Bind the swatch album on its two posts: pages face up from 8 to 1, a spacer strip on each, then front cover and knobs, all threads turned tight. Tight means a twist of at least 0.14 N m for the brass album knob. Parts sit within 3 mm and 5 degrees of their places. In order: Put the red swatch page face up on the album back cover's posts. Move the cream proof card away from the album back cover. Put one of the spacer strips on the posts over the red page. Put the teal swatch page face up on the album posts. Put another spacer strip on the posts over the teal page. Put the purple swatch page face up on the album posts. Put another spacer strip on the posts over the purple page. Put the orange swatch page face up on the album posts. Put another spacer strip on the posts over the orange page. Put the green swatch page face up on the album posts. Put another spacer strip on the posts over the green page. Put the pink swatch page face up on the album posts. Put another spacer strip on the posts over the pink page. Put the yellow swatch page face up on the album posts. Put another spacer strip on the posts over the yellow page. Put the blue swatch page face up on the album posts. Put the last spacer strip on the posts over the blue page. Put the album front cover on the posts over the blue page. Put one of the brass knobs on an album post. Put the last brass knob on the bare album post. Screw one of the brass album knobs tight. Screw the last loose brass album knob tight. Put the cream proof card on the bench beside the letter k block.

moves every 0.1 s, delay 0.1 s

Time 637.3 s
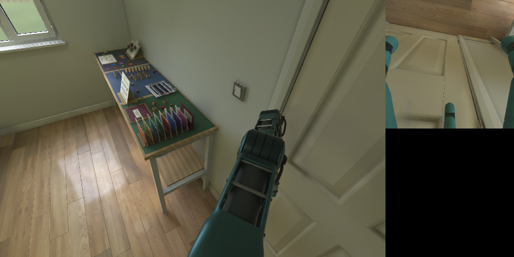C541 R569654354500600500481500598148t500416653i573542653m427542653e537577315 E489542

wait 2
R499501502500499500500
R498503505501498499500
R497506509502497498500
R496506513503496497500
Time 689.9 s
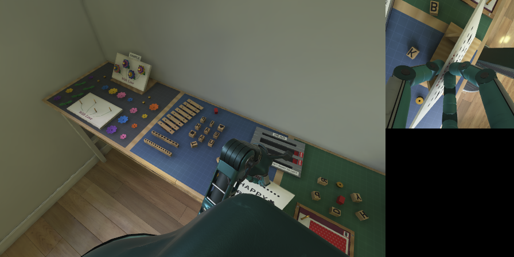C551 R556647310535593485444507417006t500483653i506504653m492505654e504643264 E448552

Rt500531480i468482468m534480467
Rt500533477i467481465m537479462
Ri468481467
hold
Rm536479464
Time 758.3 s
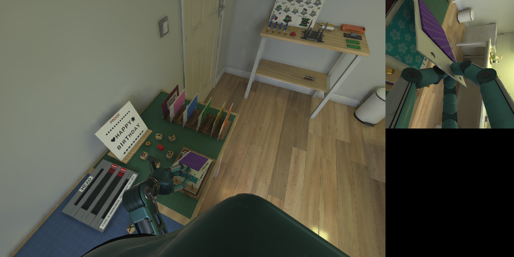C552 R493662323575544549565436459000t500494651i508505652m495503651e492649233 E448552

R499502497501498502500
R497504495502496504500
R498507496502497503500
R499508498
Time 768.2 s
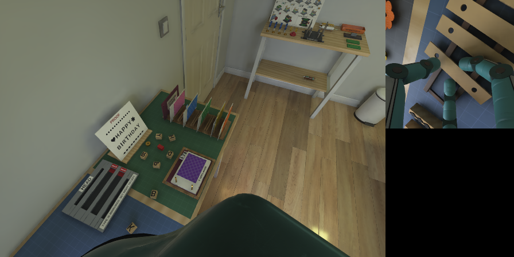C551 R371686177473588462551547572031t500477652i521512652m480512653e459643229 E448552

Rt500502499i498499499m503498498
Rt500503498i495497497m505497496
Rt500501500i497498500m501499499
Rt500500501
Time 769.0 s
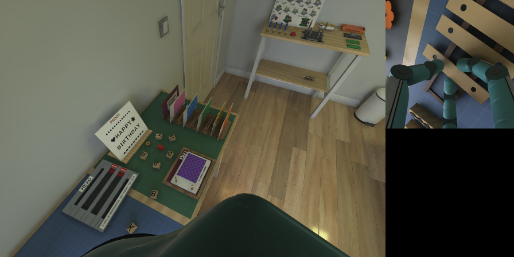C551 R371686177473588462551547572023t500481653i518510653m482511653e459643229 E448552

R500495500i496498499m504498499
R502488502
R506481505m505497498
R513476519498503499500i496498498
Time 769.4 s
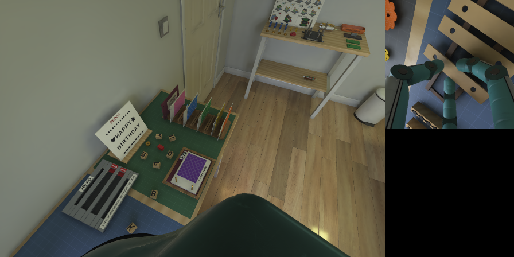C551 R371684177473588462551547572023t500481653i517510653m482511654e460643229 E448552

R523477540495507499500
R531481556494509498500m505497498
R535486561495510498500
R536490561497511497500i496497498m506497497
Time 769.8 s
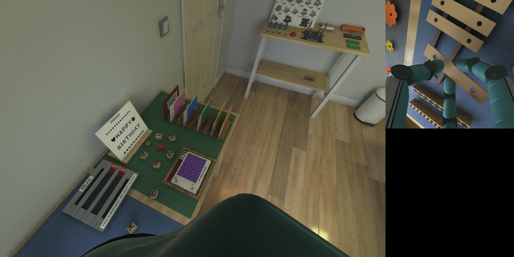C551 R380675192471587460557550565023t500481653i517510653m482510653e471647235 E448552

R536494561498511497500i495497497
R537495560499512497500m506496497
R538496560499512497500
R539496560500513497500
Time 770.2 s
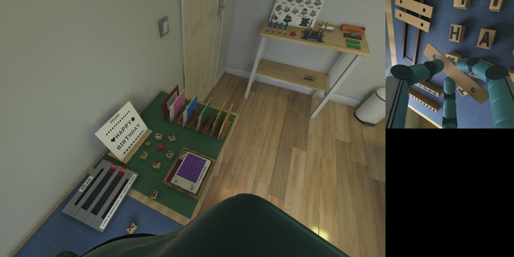C551 R394671217467586461568550553022t500481653i517510653m483510653e488649238 E448552

R540496559501514497500m506496497
R541496558501515497500
R541497557501516497500i494497498
R542497556502516497500m507496497
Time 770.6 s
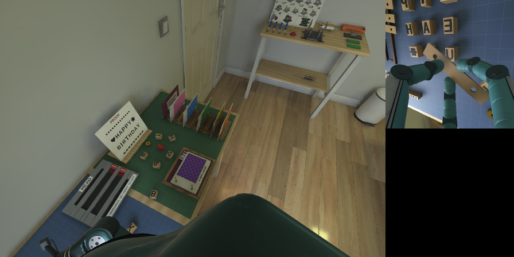C552 R411669242463587468579548538022t500481653i517510653m483510653e498648232 E448552

R544496556503517497500i493496497
R546496555503517497500
R547497554503517498500
R548497553504517498500
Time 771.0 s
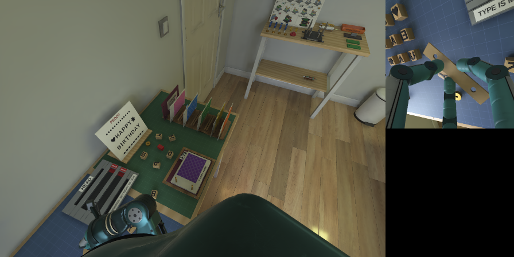C551 R429667266459589479588545519022t500481653i518510653m483510653e496648226 E448552

R550497552504518498500
R551497551504518499500i492496497
R553497549504518499500
R555498547504517499500
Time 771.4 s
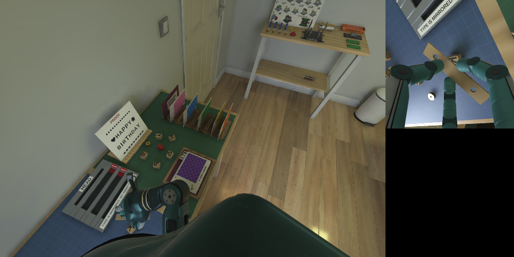C551 R449666287456590494590544498022t500481653i517510653m483510653e490648230 E448552

R557499545503517500500
R558502544503518501500i492495497
R560506541503518501500i491495496
R551508533503516501500m508496496
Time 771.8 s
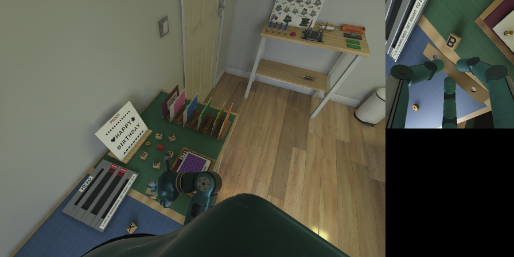C552 R472665306456589509586545478022t500481653i517510653m483510653e491649241 E448552

R534509522502512501500
R518508512502507501500
R507505504501503500500
R501501501
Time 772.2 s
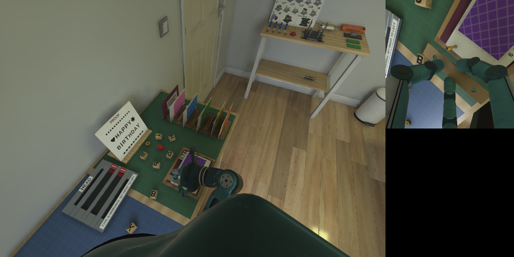C552 R487669316456588519580548464022t500481653i517510653m483510652e494648246 E448552

hold
hold
Ri491495495m508495496
R502502503
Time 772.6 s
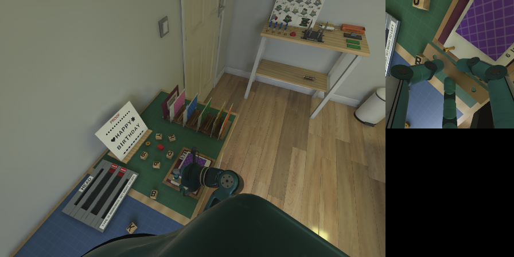C552 R488669317457588520580548464022t500481653i517510653m483510652e494648246 E448552

R504506508499500501500i491495495
R505508509i491495496m509495496
R503506506
R501505502
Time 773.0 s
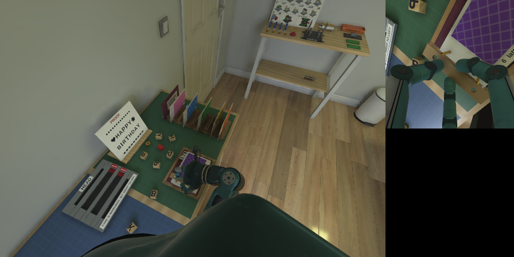C552 R489671319456588519580548463022t500481653i517510652m483510653e496648248 E448552

R500504500
R500505499m510494496
R500507499
R500507500i490494496
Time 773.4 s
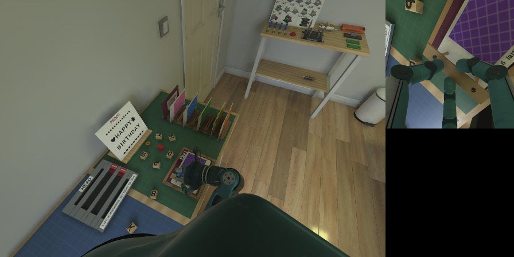C551 R489673320456588519580548464022t500481653i517510652m483510653e496648248 E448552

hold
hold
hold
R499502500499499498500
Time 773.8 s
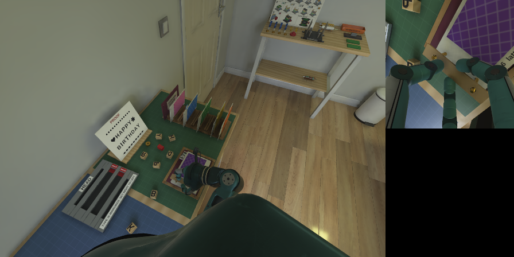C552 R489675319456588519580548463022t500481653i517510653m483510653e495648247 E448552

R499505501497498497500
R499509502m511494495
R500512501
R500512500i490494495
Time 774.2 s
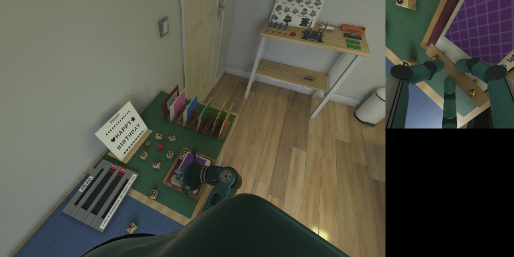C552 R489677320458589516582545464022t500481653i516510653m483510653e496648248 E448552

R500512500t500497500i492496495m509495495
Rt500495500i495497495m506496495
hold
Ri496497496m505497496
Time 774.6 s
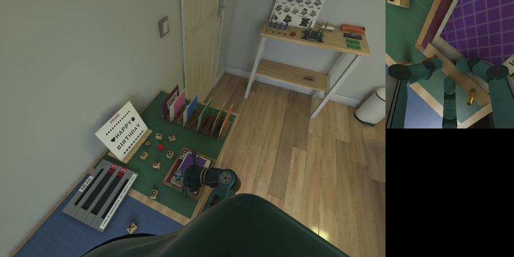C552 R489681320458589516582545464024t500478653i517510651m483510652e495648248 E448552

R501500500t500498500i497498498m504498497
R502500499t500497500i499499499m501499498
R503500499t500498500i500500499m500500498
R503498499i500500499m500500499
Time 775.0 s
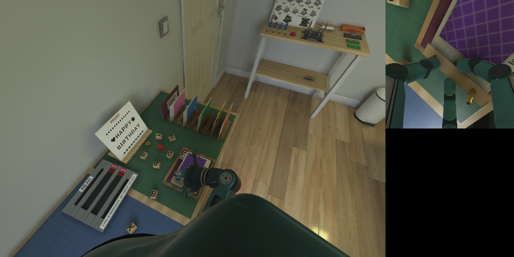C551 R489681320458589516582545464027t500475652i518510651m482510650e495648248 E448552

R504495499t500499500i501501500m499500500
R505487498i502501501m499501501
R505480498t500501500i503502502m497502502
R504475498t500504499i499499500m501500500
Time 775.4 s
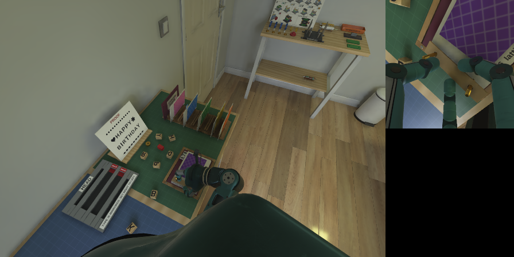C552 R491678319458589516582545464030t500474652i519511651m481511650e496648248 E448552

R504473500501501501500
R508469507509509503500t500502500i500500501m500500501
R512469516518517505500t500503501i498499502m501499502
R516480525523523506500t500503501
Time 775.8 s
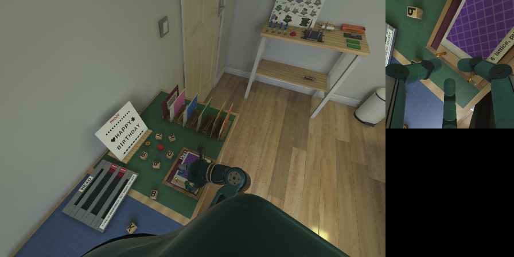C552 R494665321457586527577550461028t500478652i519511652m481511651e497648249 E448552

R520495533523525505500t500504500i496498500m503498500
R524507540523526504500t500503499i496498499m503498499
R526513543522527503500t500505498i493496497m506496497
R528515544520528501500t500500501i499500500m501499500
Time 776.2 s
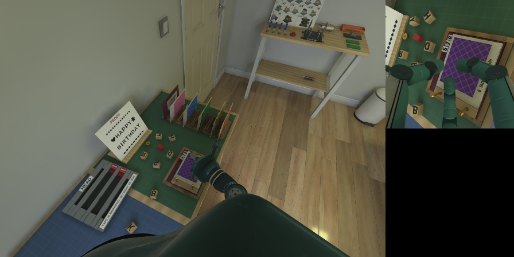C551 R503663337468568566558569457021t500482652i516509652m483510652e492649241 E448552

R529515544518529500500t500499501
R529514544515530499500
R529512543511531498500
R528509542505531497500
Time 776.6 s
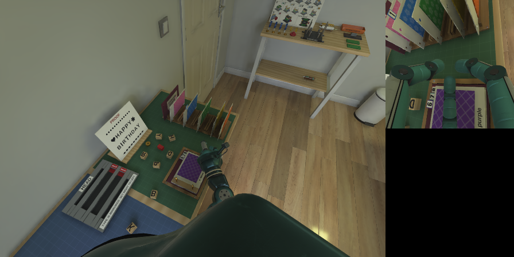C551 R515668356500549587539580455019t500482653i515509652m484509652e490649239 E448552

R525506539499528497500
R517504529496520497500
R508503517495512498500
R503501507497506499500
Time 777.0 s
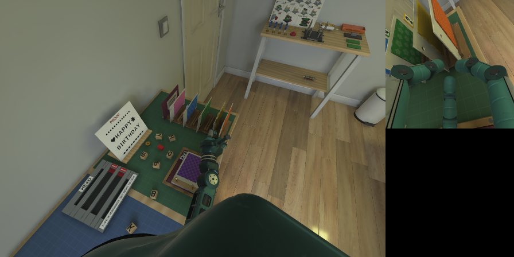C552 R525670370531549582524579444020t500482653i516509652m484509652e493648249 E448552

hold
hold
hold
R505509512
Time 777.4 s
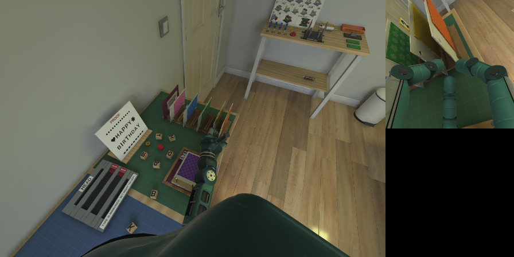C551 R526669371534550580523578442020t500482653i516509652m484509652e493648251 E448552

R511516524
R513516527500500499500
R510512521t500504499i498499500m502499500
R506508512t500506499i496498500m504498500
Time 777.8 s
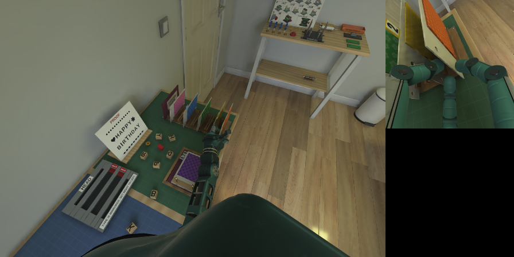C552 R530675379534550580524578442020t500482653i516509652m484509652e496646260 E448552

R503504506t500505500
Rt500504500i496497500m504498500
Rt500504500i496497500m504498500
Rt500505500i496497500m504498500
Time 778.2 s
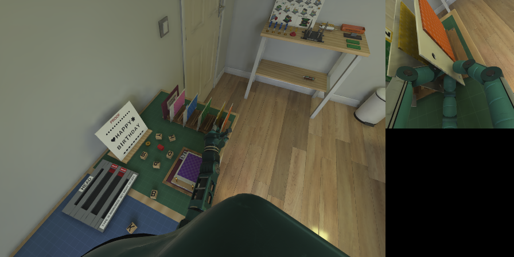C551 R531676382534549580524578442009t500488652i511507653m488507652e498644265 E448552

Rt500504500i495497500m504498500
Rt500499500i499500500m504498500
Ri500500499m505497500
R499499500
R498495498t500513494i482490490m515491490
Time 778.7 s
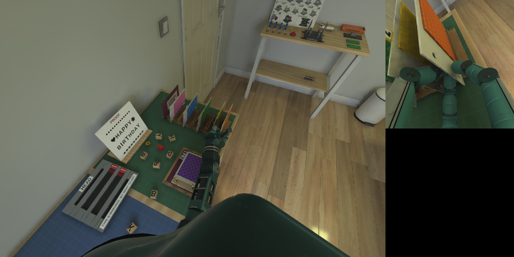C551 R531677382534550580524578442005t500489653i510506654m492505653e497644265 E448552

R496489493t500525485i468482475m527484475
R492483483t500532477i460477462m535480462
R489477474501499500500
R495473470503496497500m534480465
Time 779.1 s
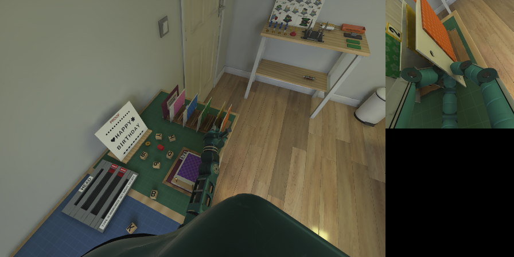C552 R529672379534550580524578442000t500493651i508505652m495503651e496646259 E448552

R503471470504492493500
R505471471502490491500t500528479
R503469474499490490500
R500467477495493489500
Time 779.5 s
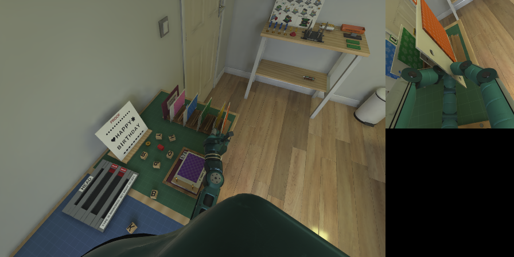C551 R529661367530544585535577447000t500494651i508505652m495503651e493648247 E448552

R498467479492495488500
R494469482490497486500
R489472484487498485500
R483476485485499484500
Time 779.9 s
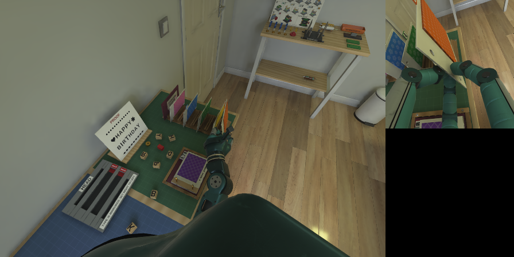C551 R528647357531547583552564444000t500494651i508505652m495503651e492649242 E448552

R479481483482500482500
R474488478480500479500
R470495472478500477500
R467505467477498476500
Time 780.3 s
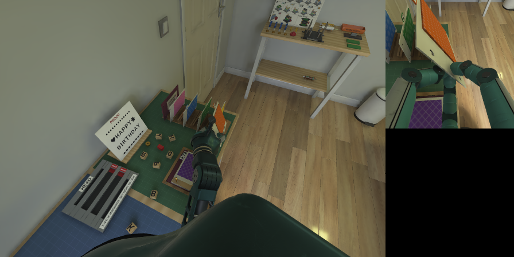C552 R519639349544556570566533433000t500494651i508505652m495503651e491649243 E448552

R467513465476496475500
R468521465477494475500
R467528466478491474500
R468535468480489474500
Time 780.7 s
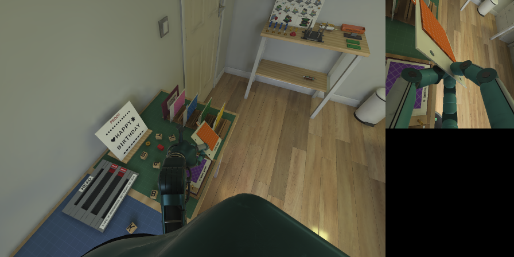C552 R506644335561557554573485433000t500494651i508505652m495503651e489649240 E448552

R469541472481489473500
R475537479485491477500
R484526487491493484500
R493515494495496492500
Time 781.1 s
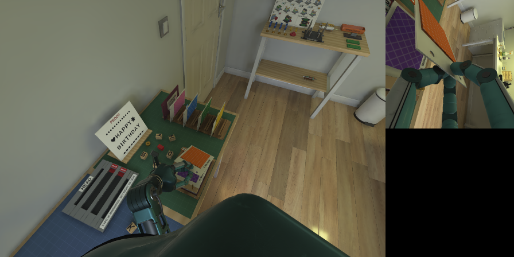C551 R494659323573545551567443453000t500494651i508505652m495503651e493648232 E448552

R498507498498499497500
hold
hold
hold
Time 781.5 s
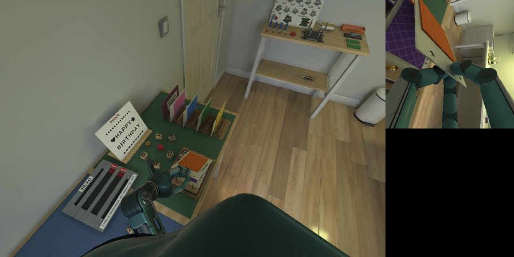C552 R492663321575541551564436458000t500494651i508505652m495503651e494648231 E448552

R500501499501497503500
R501504498503495505500
R501507498
R501508499501499502500
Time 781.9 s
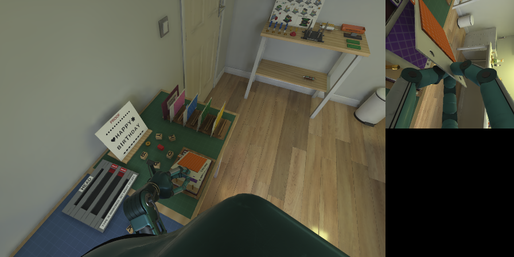C552 R493663321572543555568439459000t500494651i508505652m495503651e495648228 E448552

R500507500499500502500
R499505499498501504500
R498506497496503506500
R498508496493503507500
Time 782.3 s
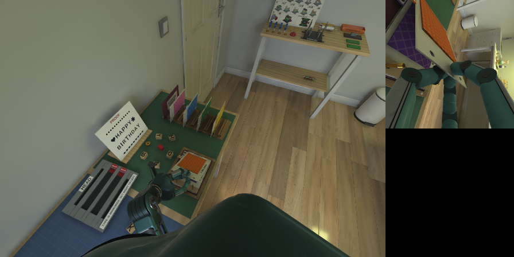C552 R492666320570546554570441459000t500494651i508505652m495503651e496648227 E448552

R497510495490502508500
R497512495488501508500
R498514496486499507500
R498514496485497506500
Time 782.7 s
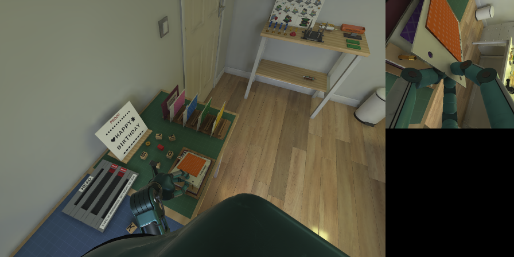C551 R491671318566559546575444464000t500494651i508505652m495503651e493648230 E448552

R499510497489497504500m534480464
hold
hold
Ri459476461
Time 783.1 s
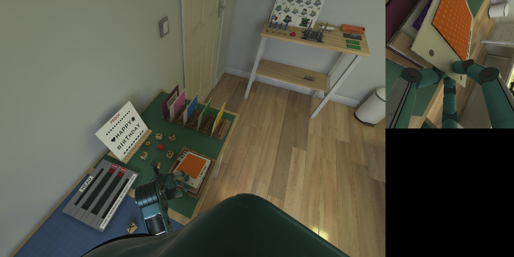C551 R491674318562567541578444473000t500494651i511506653m495503652e492649232 E448552

R500504499
R500507498498500501500
R501509498499500500500
R501510497499500500500
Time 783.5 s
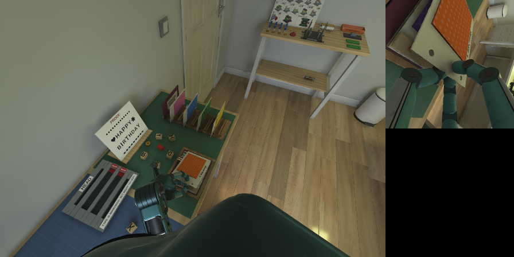C551 R491674317563565543577443472000t500494651i511506653m495503652e492648231 E448552

R500510498499500500500
R500512498500500499500
R500513498501500499500
R500510498
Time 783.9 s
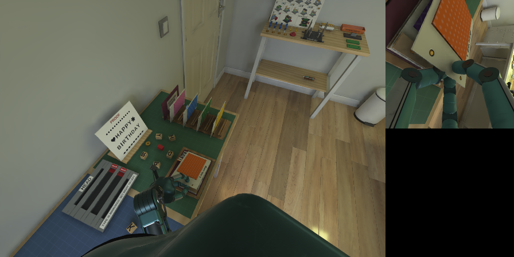C551 R491677317565560546575442469000t500494651i511506653m495503652e494648228 E448552

hold
hold
hold
hold
hold
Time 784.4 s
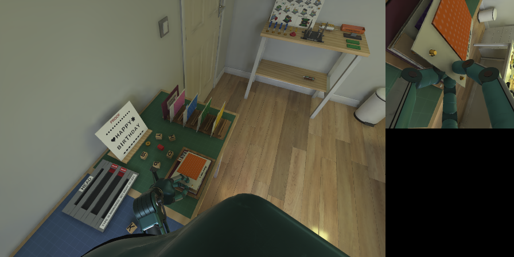C551 R491678317566559548575442468000t500494651i511506653m495503652e495648227 E448552

hold
hold
hold
hold
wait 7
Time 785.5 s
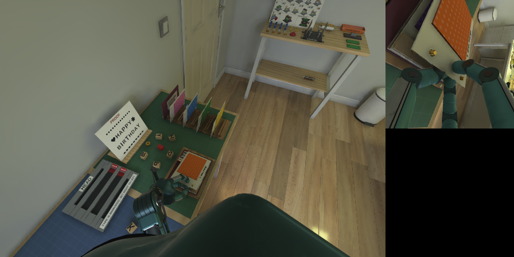C551 R491678317566559547575442468000t500494651i511506653m495503652e495648227 E448552

hold
hold
hold
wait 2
R500504499
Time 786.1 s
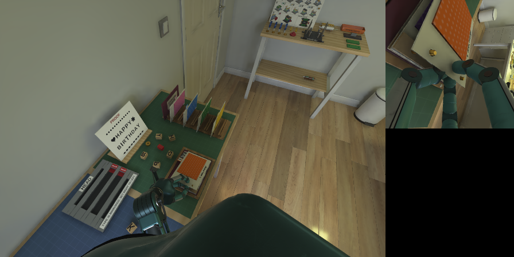C551 R491678317566559547575442468000t500494651i511506653m495503652e495648227 E448552

hold
hold
hold
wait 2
R499510499500501500500
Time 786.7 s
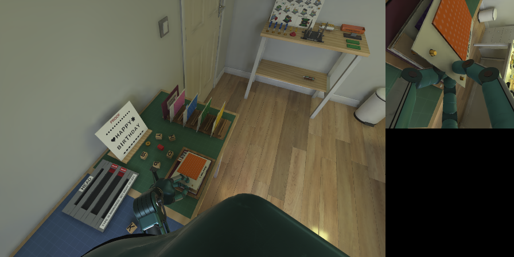C551 R491678317566559547575442468000t500494651i511506653m495503652e495648227 E448552

R498516498504501498500i460477462
R499514498t500520486i467481474m526485476
Rt500504496i486492490m508495492
Rt500492501i500500499m494504500
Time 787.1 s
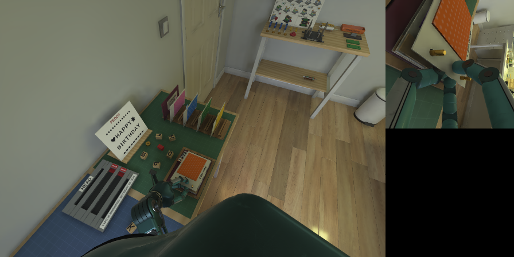C551 R491681317568553551573442463000t500494651i511506653m495503652e497647225 E448552

R500504499497500501500t500491502i502501500m492505501
Rt500490502i502501500m491505501
Rt500491503m493504501
R499501498t500491504m495503501
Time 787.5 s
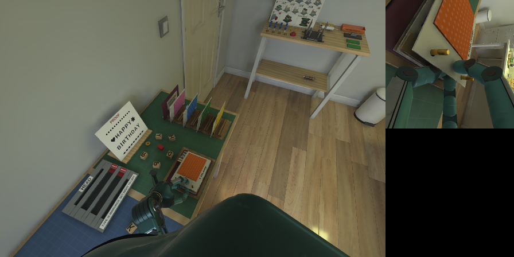C552 R491682317567554550573442464009t500490650i513508653m488507652e497647224 E448552

R497501495t500491504m499501500
R495501490t500493503i499499500m501499500
R494498486t500496501i497498498m504498498
R494489485i498499499m502499499
